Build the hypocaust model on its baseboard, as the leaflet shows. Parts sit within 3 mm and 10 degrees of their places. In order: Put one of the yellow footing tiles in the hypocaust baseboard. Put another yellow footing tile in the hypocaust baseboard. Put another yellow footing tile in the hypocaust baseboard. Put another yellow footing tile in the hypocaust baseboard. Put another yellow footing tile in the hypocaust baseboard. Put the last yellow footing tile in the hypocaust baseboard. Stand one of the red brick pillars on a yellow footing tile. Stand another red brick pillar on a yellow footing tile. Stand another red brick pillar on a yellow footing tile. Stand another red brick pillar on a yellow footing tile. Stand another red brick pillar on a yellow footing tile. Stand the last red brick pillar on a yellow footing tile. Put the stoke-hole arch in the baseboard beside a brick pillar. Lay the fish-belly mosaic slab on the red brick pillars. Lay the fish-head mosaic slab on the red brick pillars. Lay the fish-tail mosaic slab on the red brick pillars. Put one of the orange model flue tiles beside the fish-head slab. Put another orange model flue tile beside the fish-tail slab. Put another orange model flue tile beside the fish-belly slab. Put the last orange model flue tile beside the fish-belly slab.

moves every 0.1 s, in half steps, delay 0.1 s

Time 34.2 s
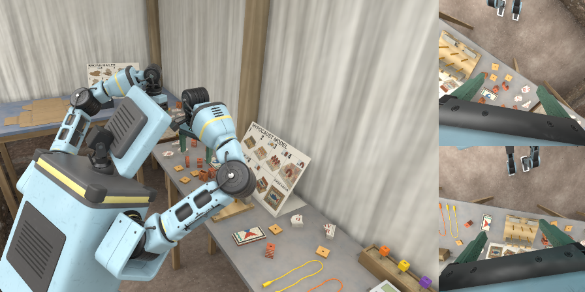C529 R485634479500600500420500560110e519617421 L435636556500600500420500560110e365612544

hold
R500494500 L500494500e505510510
R498480498e496480496 L498478498e513516521
R498462498e494464496 L498462498e511496513
R498450498502500498500e492454495 L498450500e506468498
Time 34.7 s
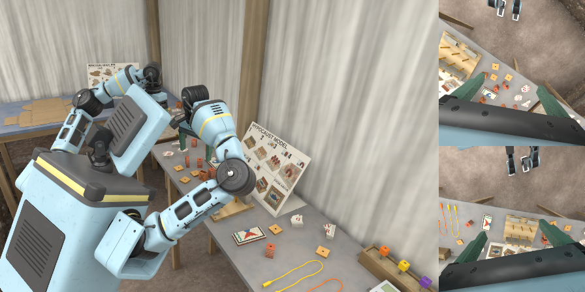C529 R485631479500600500420500560110e519615420 L435633556500600500420500560110e367614546

R500446498e492452497 L500444498502500500500e505454490
R500450500500500500500e492454497 L500450498e503454490
R502458502e494458500 L502460500500500500500e501458492
R502474504e498464496 L502474504e498464498
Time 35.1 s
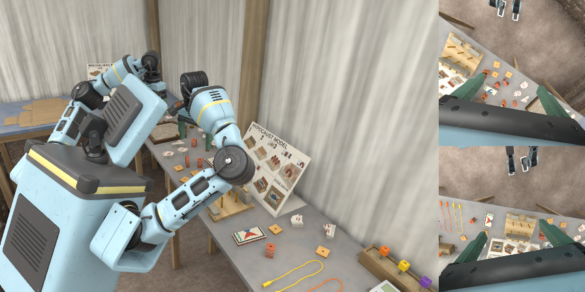C529 R485620478501600501420500560110e517605420 L434621555500600501420499560110e368605545

R502490504e502478496 L502492504498500500500e498480502
R502502502498500502500 L502504502
hold
R500498500500500500500
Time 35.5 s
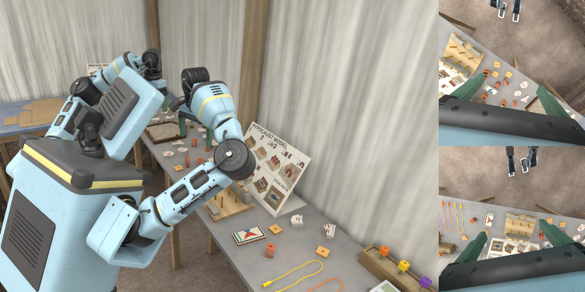C529 R485618479500600500420500560110e517600419 L435620556500600500420500559110e368600545

hold
R500498498500500500460 L498498500500500500460
R508508499500500500460 L502506504500500500460
R520520499500502500460 L504516506500502500460
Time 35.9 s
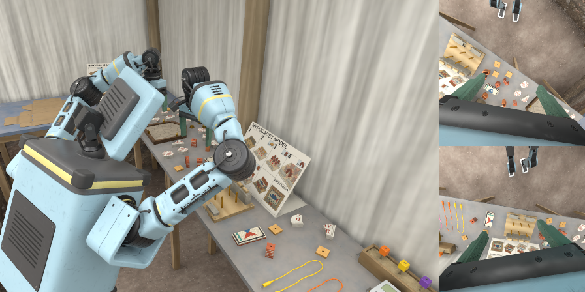C529 R485618479500600500420500560097e517600420 L435620556500600500420500560101e368600545

R540540501500506500467 L509534511500504500462
R558558500500508500500 L513548517500506500500
R570570499500508500500 L515562523500508500500
R574572497500508500500e530546466 L518572527500508500500
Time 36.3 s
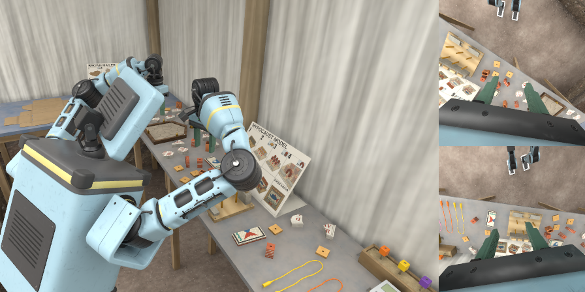C529 R495628479500600500422500563056e522606416 L437628559500600500422500562056e368604547

R574574497500508500500e526544466 L518576529500508500500
R572574499500508498500e522542467 L516576527500508500500
R574576499500510498500 L516578527500510500500
R574574499500510500500 L518576527500510500500
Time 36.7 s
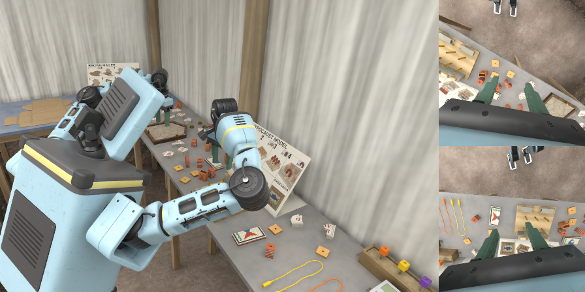C529 R511644479500600500426500568056e528616410 L441645565500600500426500567056e368612552

R574574499500508500500 L518576527502508500500e509528511
R574574497500508498500 L518576527502508500500
R574574497502510498500 L518576527500510498500
R574574499502510500500 L518578527500510498500
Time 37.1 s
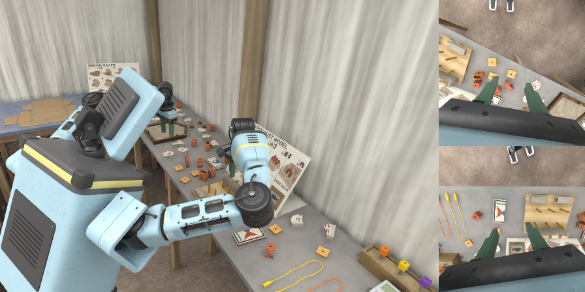C529 R527660478500600500431500573056e531625405 L445661571500600500431499572056e371619554

R574576499500508500500 L518576527500508500500
R574576497500508498500 L518576527500508500500
R574574497500508498500e504522498 L518576527500508500500
R574574499500508500500 L518576527500508500500
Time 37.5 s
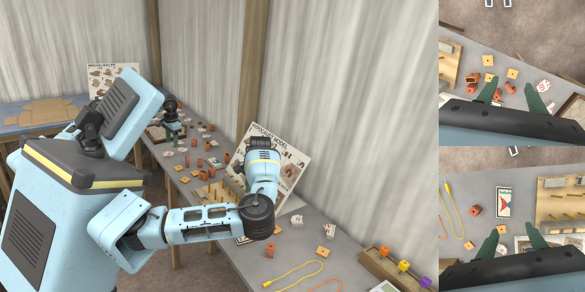C529 R544676478500600500436500577056e533633402 L449678577500600500436500577056e374628556

R572572499500510500500 L518576527500510500500
R572574499500510498500 L516576527502510498500
R570572499500508498500 L515570523502508498500
R562568498500506498500 L511560519
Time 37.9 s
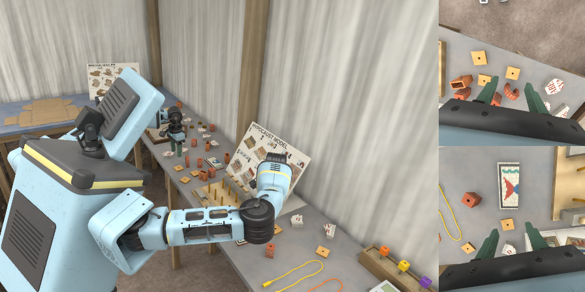C529 R560693478500600500442500581056e534639404 L452695583500600500441500581056e380638556

R542554499500506500500 L509544513500502500500
R522538499 L504528506500502500500
R510518501 L500512502
hold
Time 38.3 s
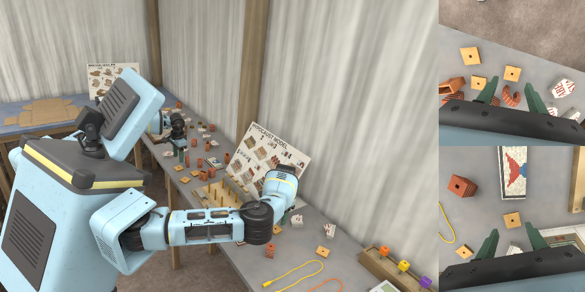C529 R568703478500600500445500583056e534644408 L454703585500600500443500582056e383643555

L500500500
hold
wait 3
R500510500
R500522500
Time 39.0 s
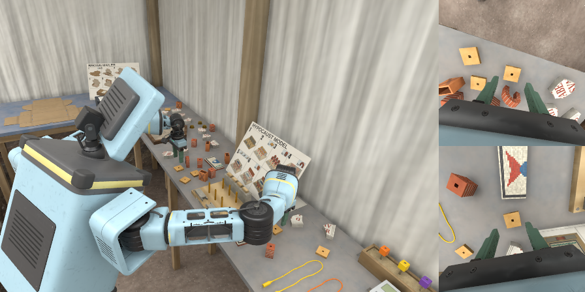C529 R568703478500600500445500583056e534644408 L454703585500600500443500582056e383644555

R500540502
R500552504
R500550502
R500540500
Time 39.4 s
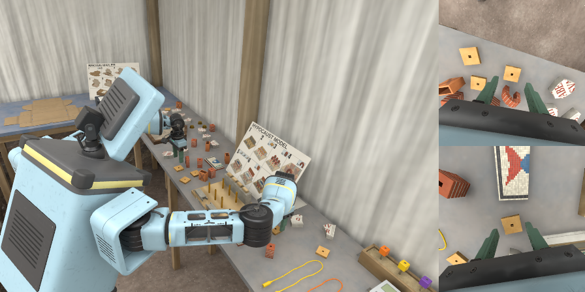C529 R568712478500600500445500583056e534647409 L454703585500600500443500582056e383644555

R500526500e498502500
R500514500500500500478
R500504502
R500504500
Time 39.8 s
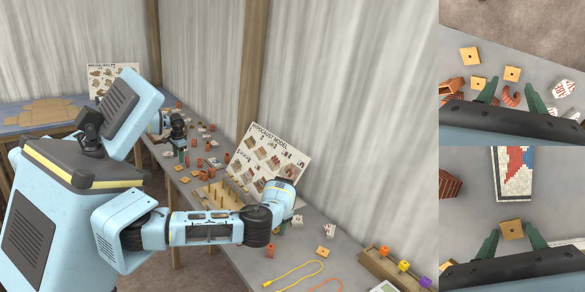C529 R568717478500600500445500583050e534649410 L454703585500600500443500582056e383644555

R500502500
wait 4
R500490500
R500474500
R496450506
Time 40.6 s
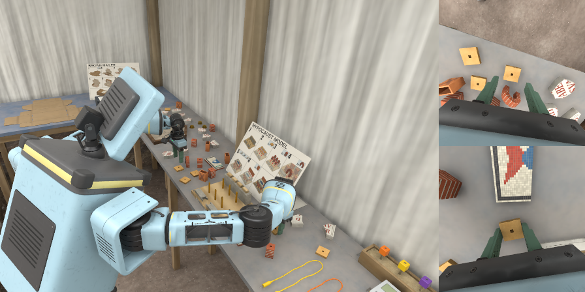C529 R568717478500600500445500583042e534649410 L454703585500600500443500582056e383644555

R485436515
R464438532500502500500
R445450550
R436458560500502500500
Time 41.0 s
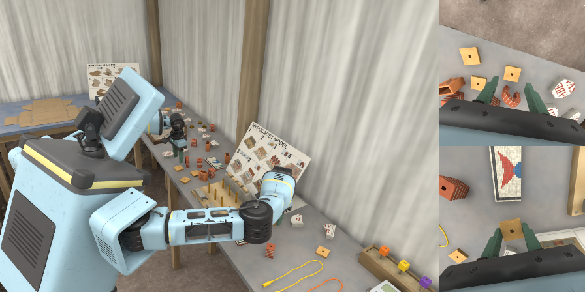C529 R564705482500600500445500584042e534644411 L454703585500600500443500582056e383644555

R432460564500504500500
R432460564e489474545
R430464562500502500500
R430470564500504500500
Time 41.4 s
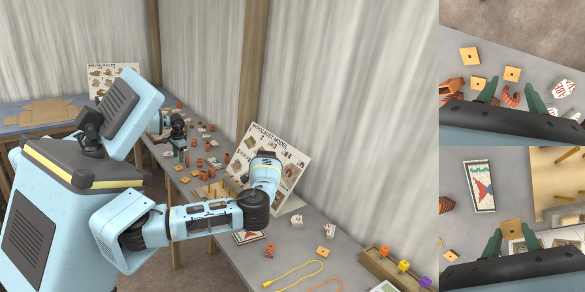C529 R550696495500600500447500585042e532640419 L454703585500600500443500582056e383644555

R428482565
R432494566502502502500
R438504558
R457512539500502500500
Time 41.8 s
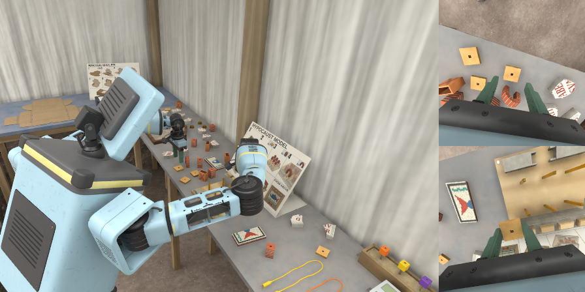C529 R534692509500600500449500586042e529637432 L454703585500600500443500582056e383644555

R477516521
R491512507
hold
R500500500
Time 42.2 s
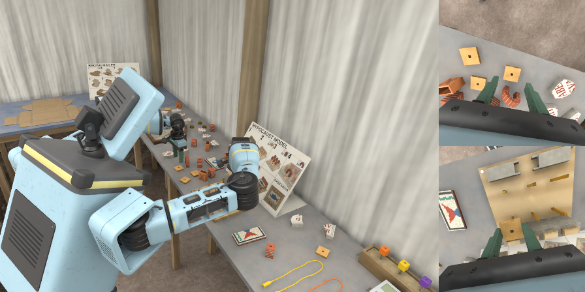C529 R528694514500600500450500586042e527639437 L454703585500600500443500582056e383644555

hold
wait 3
R500508502 L500510500
R498516502502500500500 L500522502
R498520502 L502540502
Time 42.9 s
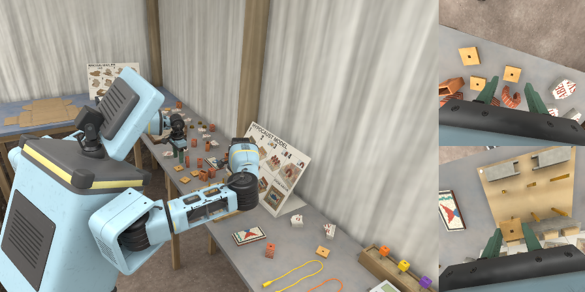C529 R528696515500600500449500586042e527639437 L454705585500600500443500582056e383644555

R500520502 L502552502
R500532500 L500552500
R500546500 L500540500
R500556500e500518504 L500526500
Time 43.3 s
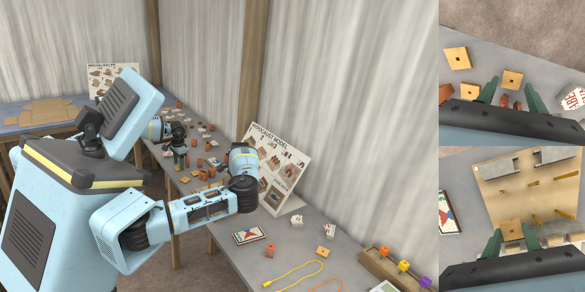C529 R528701515500600501450499586042e527641437 L454715586500600500443500582056e384649555

R500556500 L500514500500500500478
R498540500 L500508500
R500526500500500500510 L500504500
R500512500500500500507
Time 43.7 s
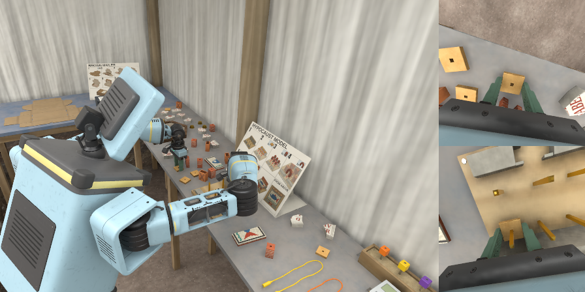C529 R528712515500600501450499586042e527646438 L454718586500600500443500582041e384651555

hold
hold
L500502500500500500504
R500500500
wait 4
R500486500 L500492500
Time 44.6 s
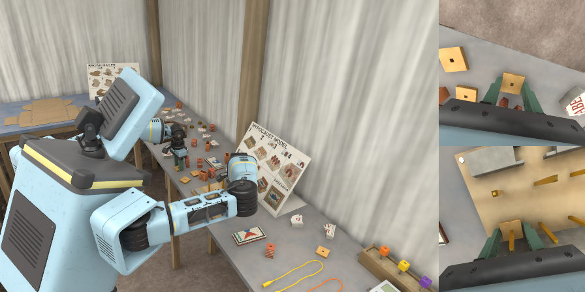C529 R528713515500600501450499586049e527646438 L454718586500600500443500582041e384651555

R500468500 L500476498
R500438500 L500452496e494464502
R502420498500502500507 L499436488500498500500e490458503
R511424491500506500500 L496440462500492500500
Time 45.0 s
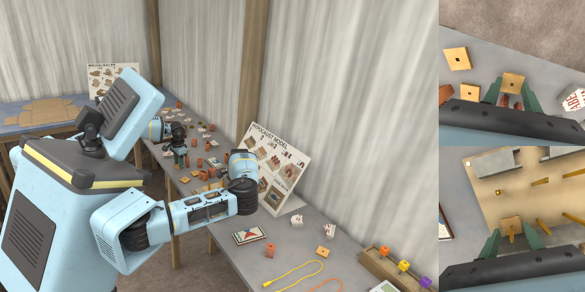C529 R528706515500600501450499586049e527643438 L454713585500600500443500582041e384648555

R523444481498512500500 L496456436500490500500
R544468465498522500500 L495466420500488500500
R566486448500532500500 L496468412498486500500
R578500437500536500500 L496470406498486502500
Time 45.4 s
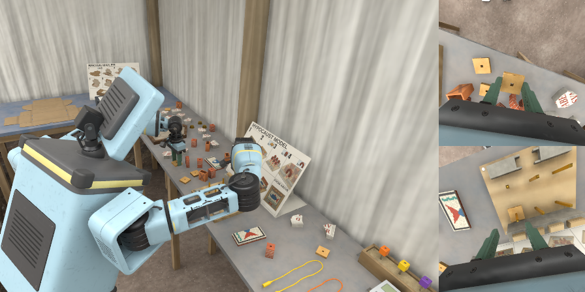C529 R533693511500600501458500591056e528637433 L453702573500600501437500578041e378641557

R580504435500536500500 L494470405498486502500
R578512437500536500500 L494470407498486500500
R576520437500536500500 L494470407500486500500e498472496
R576524437498536500500 L494470407500488500500e507468492
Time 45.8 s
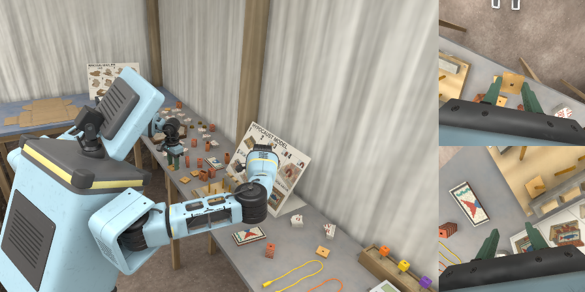C529 R550694497500600501484499599056e532639422 L452696553500600500429500571041e375636557

R576524439498536500500 L494472407498488500500e511472493
R572524443500534500500 L496474414498488500500e515474489
R564526448500530500500e504508476 L495480422498488502500
R545524463500522498500 L498492444500492500500
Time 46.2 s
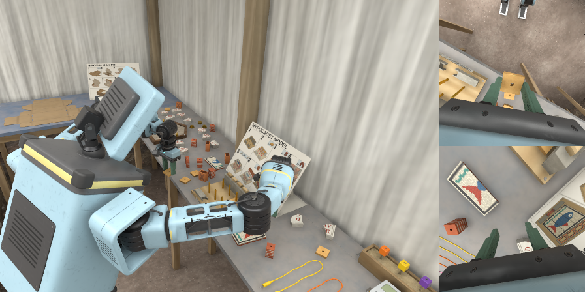C529 R566699484500600500511500599056e533642414 L451690533500600500423500564041e377629555

R525520482500512498500 L498504466500496500500
R511516493 L497506486
L500502496498498500500
hold
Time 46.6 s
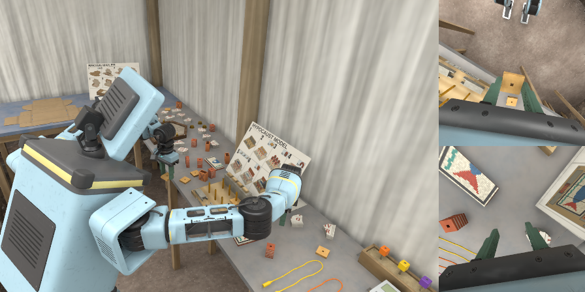C529 R573703479500600500522500598056e534643412 L450689525500600501420500560041e379628554

L500500500
B501500499
B507502492
B519505480
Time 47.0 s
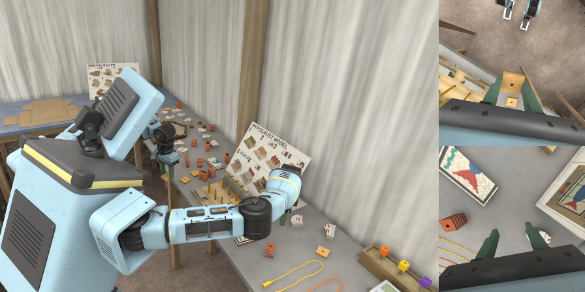C529 R573703478500600500522500598056e534643412 L450689525500600500420500560041e379628554

B533508465
B545511452
B554512443
B559513438
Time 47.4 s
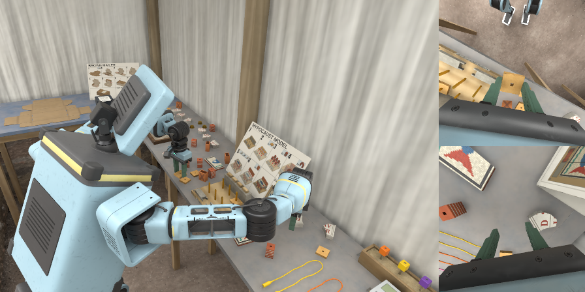C529 R584703472500600500533500595056e537643411 L467689532500600500427500569041e397628567

B560513436
B557512438
R500500498 B551511444
B543510454
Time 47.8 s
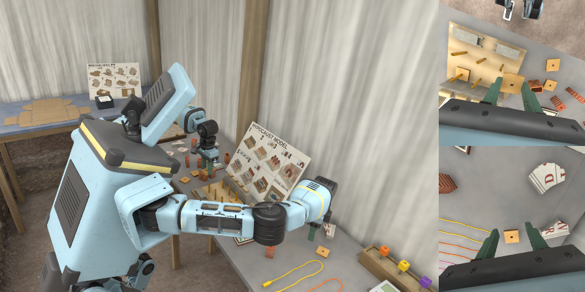C529 R601703458500600500550500587056e543643407 L498689539500600500442500581041e434628586

B532508466
B518505480
hold
hold
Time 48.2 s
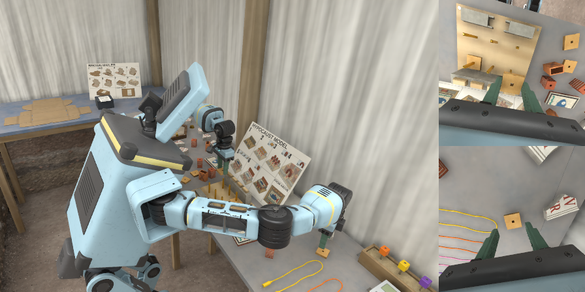C529 R608704451500600500557500582056e546643404 L512690541500600500449500586041e458628595

hold
hold
hold
hold
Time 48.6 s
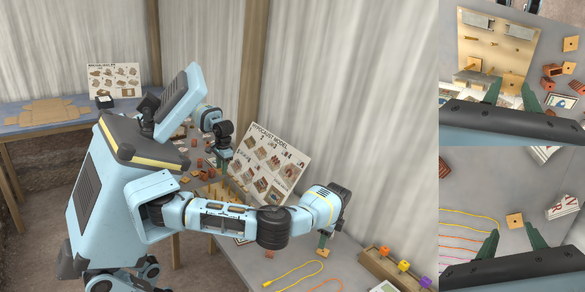C529 R607703450500600500557500582056e545643404 L511689540500600500449500586041e457628594

hold
hold
hold
hold
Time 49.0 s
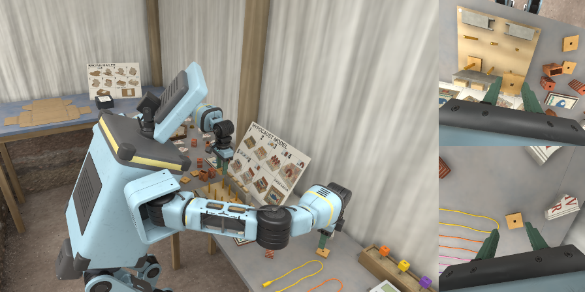C529 R607703450500600500557500582056e545643404 L511689540500600500449500586041e457628594

L506510500
L510522503
L510534503
L508538503
